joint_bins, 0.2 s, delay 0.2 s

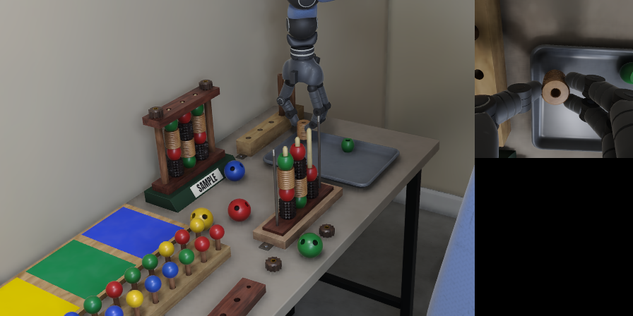R joints 118 43 -127 96 -71 18 -48, 814 -358 69, 1 1 -100, -99 -14 -1, 26, tips 0 -25 176, 15 23 178, -15 24 178. Torso joints 518. Base. Camera -247 945 840, 63 -62 -46, -73 -68 -7

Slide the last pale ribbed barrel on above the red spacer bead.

138 127 131 139 123 133 138 19 128 128 128 128 128 128 128 128 128 129 128 128 128
